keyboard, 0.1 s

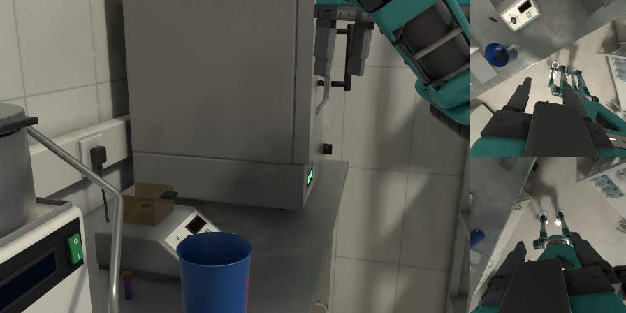R 396 46 912, 0 100 0, 89 0 46, 94. L 167 55 741, -7 100 6, 83 3 55, 64. Camera 433, 0 26 97, 100 0 0

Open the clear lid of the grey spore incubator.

L> a18 f14 w4 i1 q3 j2 x18
